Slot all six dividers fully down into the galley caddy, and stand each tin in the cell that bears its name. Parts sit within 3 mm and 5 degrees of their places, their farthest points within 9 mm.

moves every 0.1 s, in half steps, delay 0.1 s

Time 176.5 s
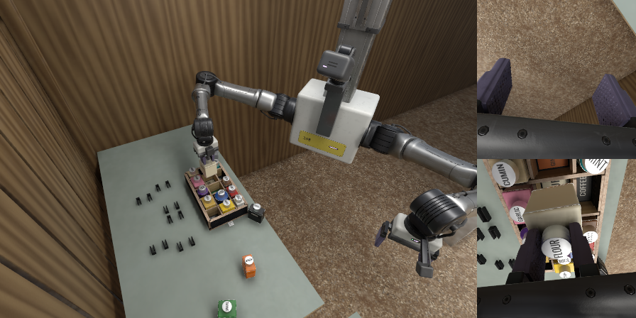C544 R463692451500600501586500551030e459641533 L604655328500600500415500552094e677629360

R498530499498508499500e500500500
hold
hold
hold
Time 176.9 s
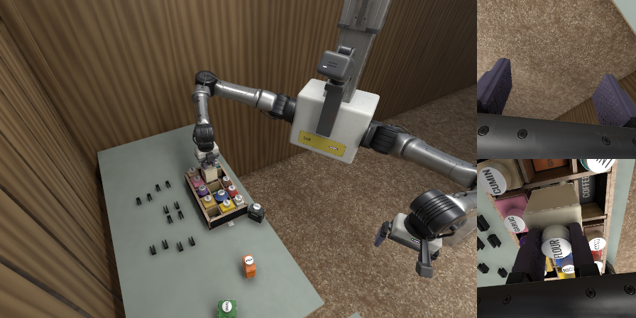C544 R464699450500600500589500545030e459640531 L604655328500600500415500552094e677630360

R499506498
R499516498
R501526498
R500530500e499494489
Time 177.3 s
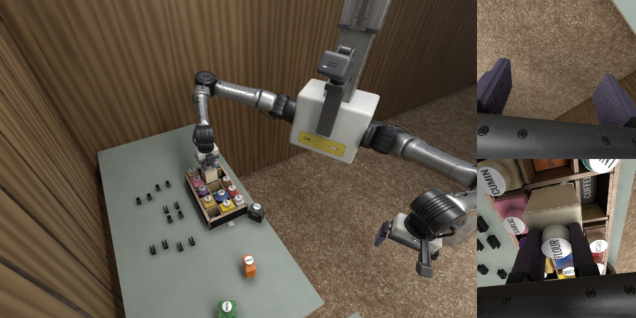C544 R464701450500600500589500546030e458640530 L604655328500600500415500552094e677630360

R500536500e499492489
R498538499
R500542500
R500540500e498490483
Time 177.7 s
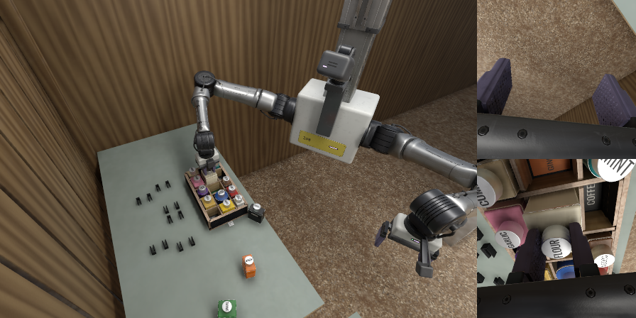C544 R464709450500600501589500546030e458640528 L604655328500600500415500552094e677630360

R500530500
R498516499500500500510
R500508500500500500508
hold
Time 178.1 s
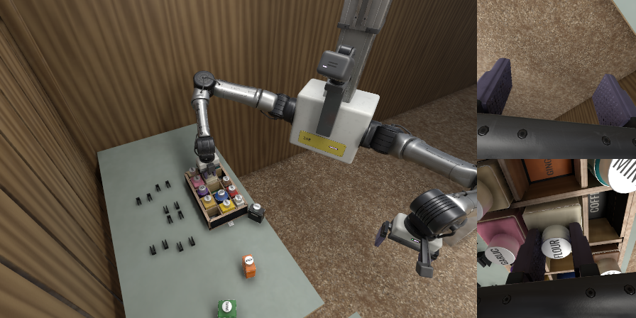C544 R464715450500600501589500546030e458639526 L604655328500600500415500552094e677630360

hold
hold
hold
hold
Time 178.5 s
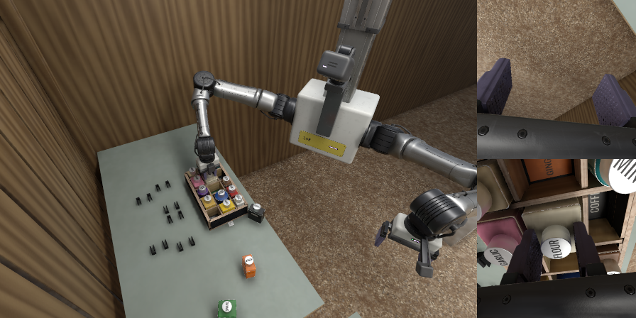C544 R464715450500600501589500546038e458639525 L604655328500600500415500552094e677630360

hold
R500472500
R500446500500500500540
R500434500500500500540
R499444502500500500540
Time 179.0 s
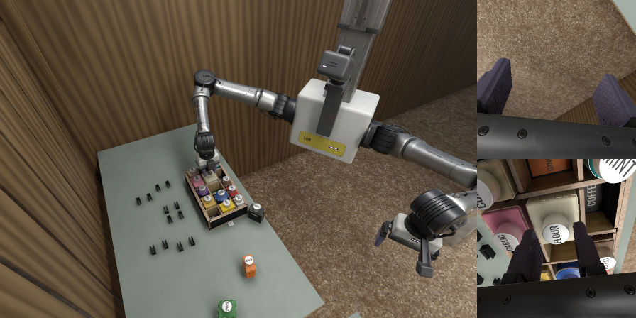C544 R464708450500600500589500546038e458637527 L604655328500600500415500552094e677630360

R500466500500500500540
R500488500502500501540
R500500500502500499535
hold
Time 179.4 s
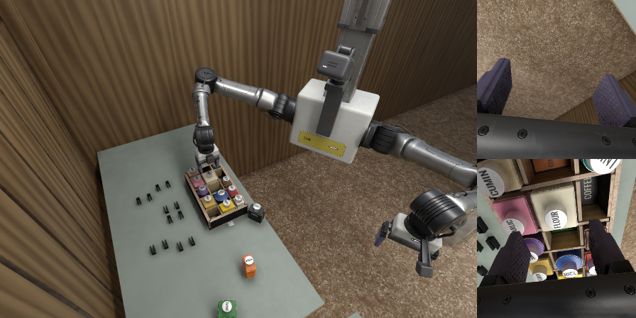C544 R464701450500600501589500546072e459636529 L604655328500600500415500552094e677630360

hold
hold
hold
B500500499
B500500493
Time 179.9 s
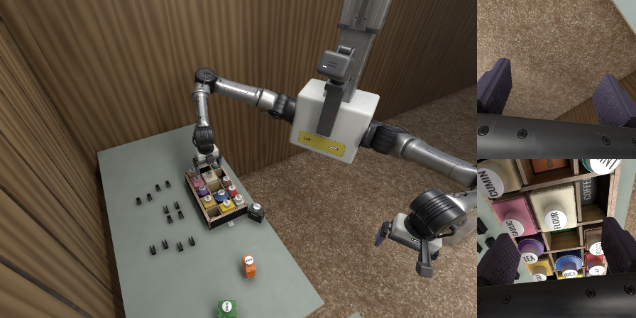C544 R464702450501600501589499546094e459636529 L604655328500600500415500552094e677630360

B500500482
B500500469
B500500456
B500500445
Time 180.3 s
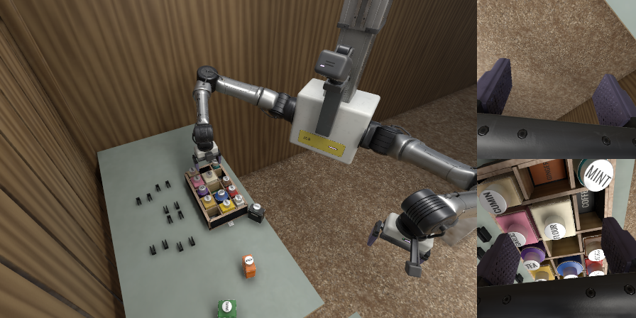C544 R463702455501600501591499543094e461636535 L599655328500600500416500555094e671630357

B500500436
B500500429
B500500424
B500500422
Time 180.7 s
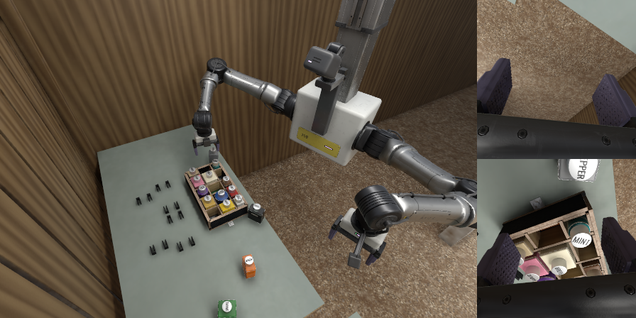C544 R459702482501600501597499524094e473636560 L569655332500600500429500570094e647630346

B500500422
B500500424
B500500428
B500500435
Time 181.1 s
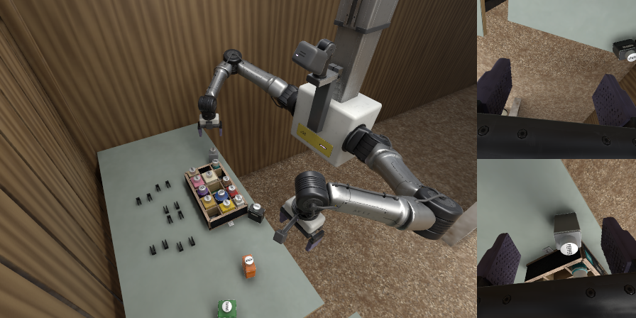C544 R462702511501600501600499504094e493636588 L539655342500600500444500583094e615630340

B500500445
B500500456
R501500498 B500500467
B500500480
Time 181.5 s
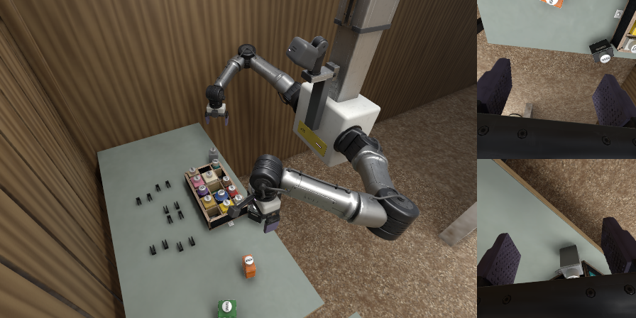C544 R470702538501600500599499485094e512636605 L513655357500600500461500592094e590630340

hold
hold
hold
hold
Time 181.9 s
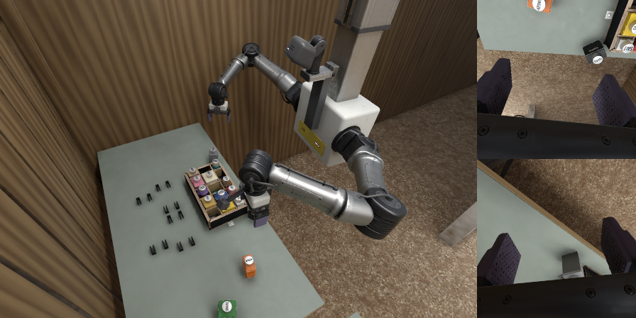C544 R472702543501600501598499481094e516636608 L508655360500600500465500593094e585630341

hold
R511486513 L501524496500502500460
R522474525499500502500 L503550488500502500460
R527470530 L505578483500504500460
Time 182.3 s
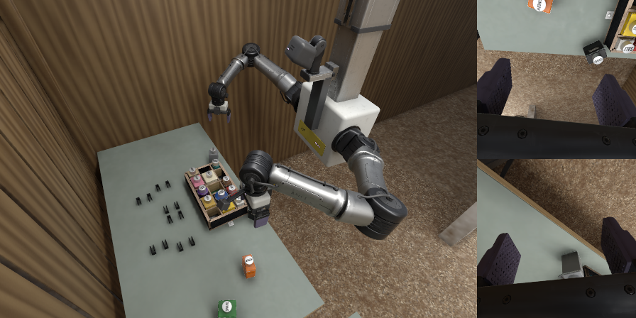C544 R472701543501600501598499482094e517636609 L509656360500600500465500593094e586630340

R524476527 L505592481500504500500
R513484514 L504598478500504500460
R505494503 L504600478500504500465e513536489
R500500500500500500500 L504600478500506500500e513532491
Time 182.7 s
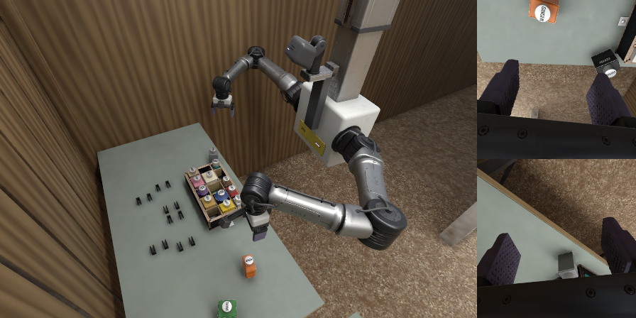C544 R477695548500600500598500481094e524642615 L509675356500600500467500595074e588639337

L506600479500506500500
L506600479500504500500
L505594481500504500500
L503576482
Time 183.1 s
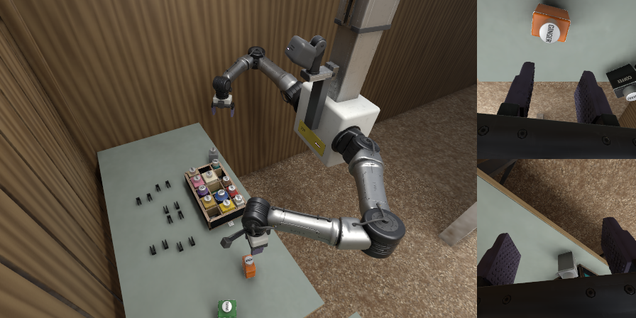C544 R477695548500600500598500481094e524642615 L510696352500600500471500596048e590647336

L504554486500502500500
L502528494
hold
hold
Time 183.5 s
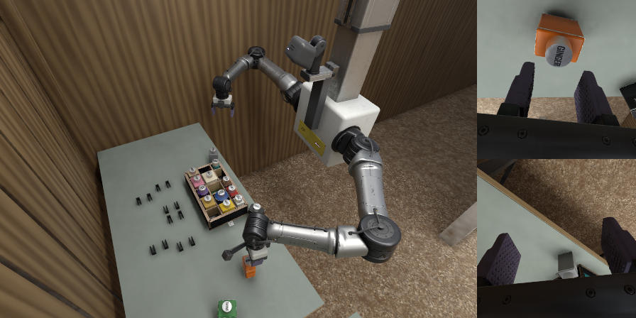C544 R477695548500600500598500481094e524642615 L511709349501600500473500596048e591652335

hold
hold
L491510496500502500500
L483522493
L481532493499502502500e480508505
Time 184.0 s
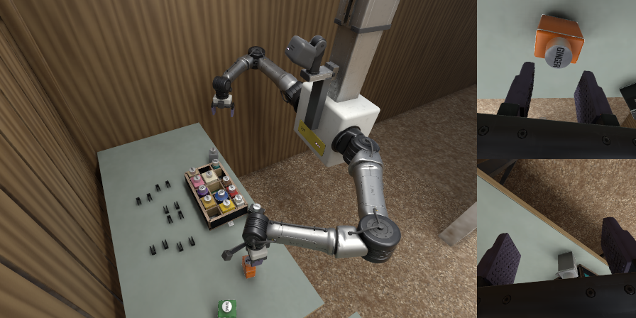C544 R477696548500600500598500481094e524642615 L511709349500600500473500596048e590652335

L483534493499502502493e480508505
L489530495e484508504
L496522499500500500460
L500512500500500500460
